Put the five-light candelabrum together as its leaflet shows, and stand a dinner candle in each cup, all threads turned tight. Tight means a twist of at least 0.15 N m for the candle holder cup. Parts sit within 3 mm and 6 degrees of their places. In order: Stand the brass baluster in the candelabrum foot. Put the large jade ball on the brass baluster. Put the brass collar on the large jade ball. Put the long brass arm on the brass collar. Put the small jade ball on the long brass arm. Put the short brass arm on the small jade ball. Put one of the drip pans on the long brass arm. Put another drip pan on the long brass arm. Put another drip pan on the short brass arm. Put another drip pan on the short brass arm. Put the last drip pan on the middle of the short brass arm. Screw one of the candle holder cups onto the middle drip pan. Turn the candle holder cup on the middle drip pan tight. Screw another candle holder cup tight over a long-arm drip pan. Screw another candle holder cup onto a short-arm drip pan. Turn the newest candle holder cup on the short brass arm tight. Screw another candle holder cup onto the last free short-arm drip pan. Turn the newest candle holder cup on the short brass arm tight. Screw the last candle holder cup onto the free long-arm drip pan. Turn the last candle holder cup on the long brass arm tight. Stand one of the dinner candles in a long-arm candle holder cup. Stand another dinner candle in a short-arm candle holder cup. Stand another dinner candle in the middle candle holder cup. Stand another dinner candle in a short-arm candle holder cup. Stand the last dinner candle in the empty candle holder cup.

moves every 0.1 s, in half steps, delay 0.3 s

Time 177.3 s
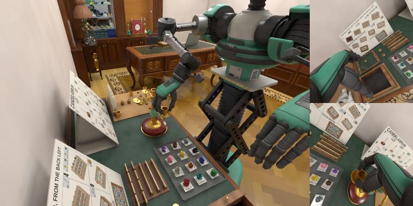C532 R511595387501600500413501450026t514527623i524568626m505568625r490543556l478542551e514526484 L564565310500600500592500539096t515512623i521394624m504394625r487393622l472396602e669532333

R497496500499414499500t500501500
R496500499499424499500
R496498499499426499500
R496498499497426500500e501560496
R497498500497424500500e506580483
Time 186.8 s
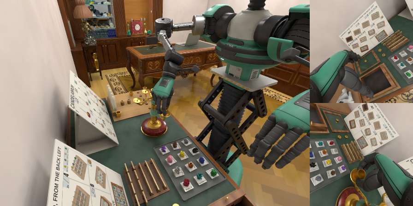C532 R510595388501600500433501426022t514529624i524567625m506566625r490542556l478542551e514530488 L564565310500600500592500539096t515512623i521394624m504394625r487393622l472396602e669532333

R500498494501618501500
R500498494501618501500t505512497i498495499
R499498496501618501500e554526403
R497498494503618503500
R497498497503608503500e555494419
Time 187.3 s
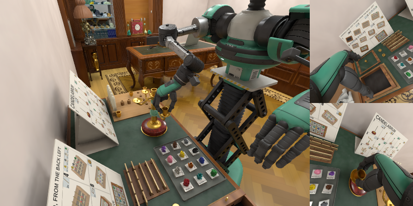C532 R511595388502600499402502518022t513529624i524566625m506566624r490543556l478542551e522536464 L564565310500600500592500539096t515512623i521394624m504394625r487393622l472396602e669532333

R497498497501568501500
hold
hold
Rt504510497
R496498499501488501500t502505499i500497499m500497499
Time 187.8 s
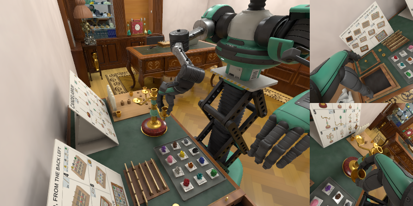C532 R511595387501600499445501584022t515529624i523567625m506567625r490543556l478542551e531537449 L564565310500600500592500539096t515512623i521394624m504394625r487393622l472396602e669532333

R493500498501472501500t500501500i500501500m500501500
R493500498500438500500t500499500e465480539
R494498500500406500500t500499500i500502500m500502500
R499498504500388500500i500501500
R501498504500384500500i500499500e449468588
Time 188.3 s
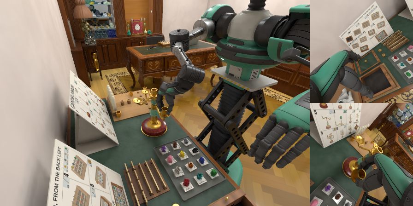C532 R510595387501600500435501576024t514528624i523568625m506568625r490543556l478542551e528536453 L564565310500600500592500539096t515512623i521394624m504394625r487393622l472396602e669532333

R501500504500384500500i500499500m500499500
R500500503500382500500e463470597
R500500503499382499500t499502499
R499498501499384499500e479478593
R499500501499384499500
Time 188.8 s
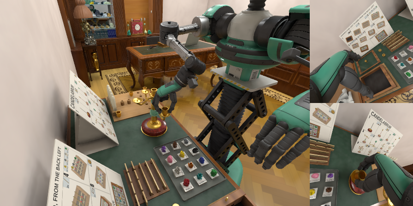C532 R510595387500600500401500488027t515526625i523568625m506568625r490543556l478542551e516528474 L564565310500600500592500539096t515512623i521394624m504394625r487393622l472396602e669533333

R499498501499386499500e493472556
R497498503499400499500
R496496501497414500500
R497500500499424499500m500499500
R496498499499426499500
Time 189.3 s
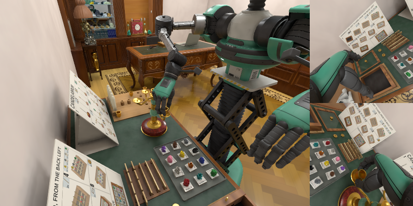C532 R511595388501600501457501410026t514527624i523568625m506568625r490543556l478542551e513522492 L564565310500600500592500539096t515512623i521394624m504394625r487393622l472396602e669532333

R497498497499426499500t500500501e503558494
R499498499497422500500e507582485
R499500501499410499500e513580459
R499500501500396500500
R500500500500386500500
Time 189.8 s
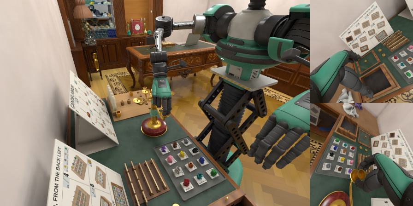C532 R510595387500600500522500402026t514527624i523568625m506568625r490543556l478542551e514532491 L564565310500600500592500539096t515512623i521394624m504394625r487393622l472396602e669532333

R501500499500384500500
R501500499500392500500i500499500
R500500500500402500500t500500499e559474371
R499500501501418501500
R499496501500450503500
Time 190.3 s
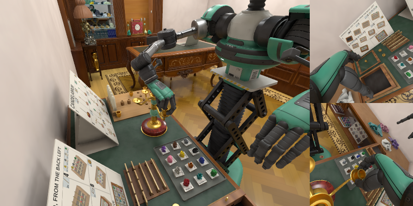C532 R510595388501600500591499458026t514527625i523568625m506568625r490543556l478542551e521539466 L564565310500600500592500539096t515512623i521394624m504394625r487393622l472396602e669532333

hold
hold
Rt500502500
R499500499501500501500t500502500
R499500499501502501500t500503500i501497500m500497500r500497510l501497509
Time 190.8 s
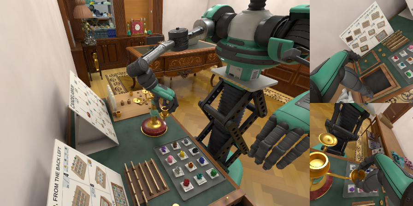C532 R510595388501600499600499504027t515526624i523568625m506568625r490543556l478542551e530535451 L564565310500600500592500539096t515512623i521394624m504394625r487393622l472396602e669532333

R500500500501512501500t501502500i500499500m500499500l501497508
R499500501500530500500t501507498i500497499m500497499r500499506l500499505
R497500503499564501500t501509498i499497499m500497499r500501498l500501498e440510594
R497498503499594501500t501509498i500496499m500496499r500500497l501501497
R500498503500610500500i499495499m500496499r500500497
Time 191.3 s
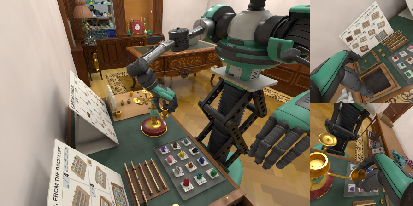C532 R510595387500600500600500499025t515527624i524567625m506567625r490540564l479539558e527536454 L564565310500600500592500539096t515512623i521394624m504394625r487393622l472396602e669532333

R500498503499614499500t501506499m500495498r500500497l501501498e460500631
R501498501497612500500l500500498
R501498501499608501500r500501497l500500498
R501498501499598501500
R501498501497588500500t502507498m500496499r500501498l500501498e492454541
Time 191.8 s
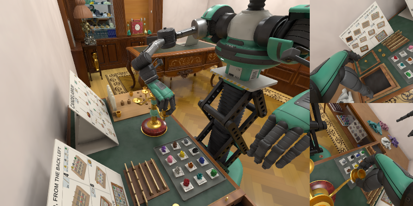C532 R509595388500600500566500425022t514529624i524567625m506566625r490541560l479540555e515536485 L564565310500600500592500539096t515512623i521394624m504394625r487393622l472396602e669533333

R501498501499582499500e495460521
R503498500500580500500
R503500500500582500500r500501499l500501499
R501498499499586501500
R501498499500598500500
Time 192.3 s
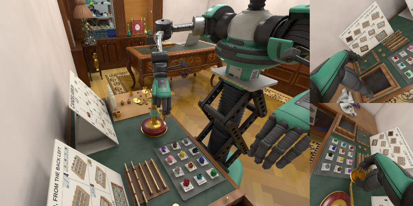C532 R510595388501600500492500400022t514529624i524566625m506566625r490542557l478541552e513528494 L564565310500600500592500539096t515512623i521394624m504394625r487393622l472396602e669532333

R501498499501608501500
R500500497501616501500e513518418
R500498497501618501500
R500498497503618503500
R499498496503618503500e539526396
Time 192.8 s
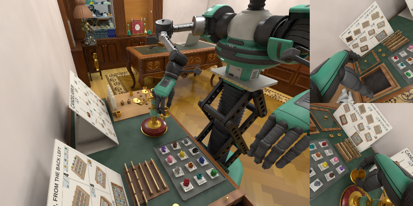C532 R511595388502600499421501439022t514529624i524566625m506566625r490542556l478542551e514531484 L564565310500600500592500539096t515512623i521394624m504394625r487393622l472396602e669532333

R499498496503618500500
R499498496503618500500
R499498499503618500500e560520409
R500500500503610500500e555494416
R501498499503572500500
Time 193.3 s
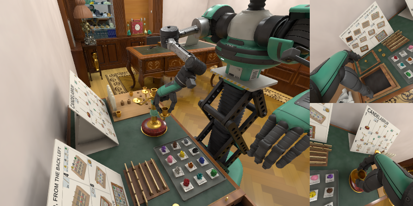C532 R510595387501600499407502536022t514528624i523565625m506566625r490542556l478542551e524538460 L564565310500600500592500539096t515512623i521394624m504394625r487393622l472396602e669532333

hold
R501498501501506499500
hold
R501498501500498500500t503506499i500498499
R500500500500488500500t501502500i500499500m500499500
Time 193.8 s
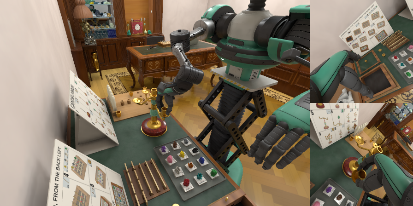C532 R510595387500600499445501584022t514529624i523565625m506567625r490542556l478542551e532537449 L564565310500600500592500539096t515512623i521394624m504394625r487393622l472396602e669532333

R499500501500472500500t499500500i500501500m500501500e483488517
R499500501500438500500t499499500i500501500m500502500
R499500501500406500500t499499500i500501500
R500500503500390497500
R501500504500386497500e449464588
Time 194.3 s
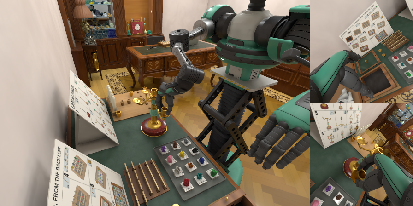C532 R510595387500600499435501576024t514527624i524566625m506568626r490542556l478542551e528535453 L564565310500600500592500539096t515512623i521394624m504394625r487393622l472396602e669532333

R501498504500384500500
R501498501500384500500t500501499
R501498501499384499500e471478594
R499498501499384499500
R497498503499382499500e486480583
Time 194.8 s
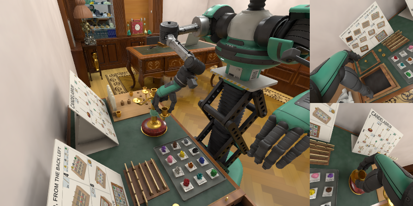C532 R510595387500600500401500488027t513526624i524567625m506569625r490542556l478542551e516528474 L564565310500600500592500539096t515512623i521394624m504394625r487393622l472396602e669532333

R499500501499386499500e492472564
R499498501499400499500
R497498500497416497500
R497498500497424497500
R497498500499426499500
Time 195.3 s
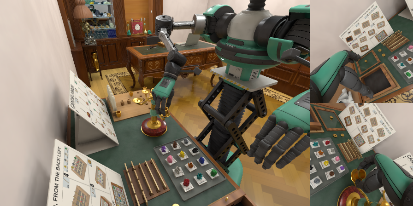C532 R510595388500600501457501410026t514527623i524568625m506569625r490542556l478542551e513522491 L564565310500600500592500539096t515512623i521394624m504394625r487393622l472396602e669533333

R499498499497424500500e503556492
R499498499497422500500e509578480
R499500501499412499500e515580458
R499500501500396500500
R500502500500386500500
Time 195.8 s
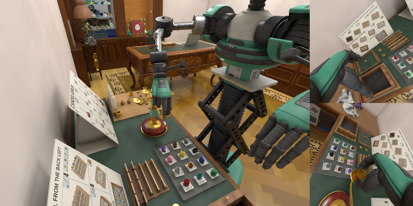C532 R510595387500600500522500402026t514527623i524567625m506569625r490542556l478542551e514532491 L564565310500600500592500539096t515512623i521394624m504394625r487393622l472396602e669532333

R500500497500384500500
R500500500500394500500
R500500500500406500500e555472375
R499498501501420501500
R499496499500448503500
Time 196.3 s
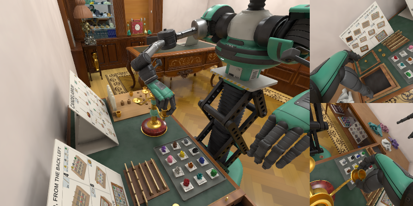C532 R510595388501600500591499458026t514527623i524567625m506569625r490542556l478542551e521539466 L564565310500600500592500539096t515512623i521394624m504394625r487393622l472396602e669532333

R500498500t500501501
R497500503501494504500
hold
R499498501501500501500t500502500
hold
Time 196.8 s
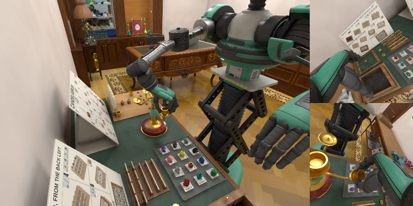C532 R510595387501600499600499504028t514525624i524567625m506569625r490542556l478542551e530535450 L564565310500600500592500539096t515512623i521394624m504394625r487393622l472396602e669532333

Rt500501499
Rt501501500i500499500m500497500r500498510l501497508
R499500499500510500500t501503500m500498500r500498509
R499498499500526500500t502507499i500498500m500497499r500499505l501499505
R500498500500554500500t501510498i499496499m500497498r500500497l500501498
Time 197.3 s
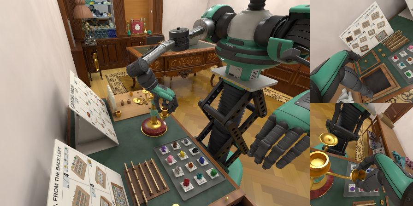C532 R510595388500600500600500504026t514526624i524567625m506569625r490542557l478542551e531535450 L564565310500600500592500539096t515512623i521394624m504394625r487393622l472396602e669532333

R499498501499582501500r500500497l501500497e434512619
R500498503499604501500t502509498i499495499m500496499r500500497l500500498
R501498504499616501500m500497500r500500497l500500498
R501498501499616499500l500500498e467492624
R503498500497608500500r500500497l500501498e477468597
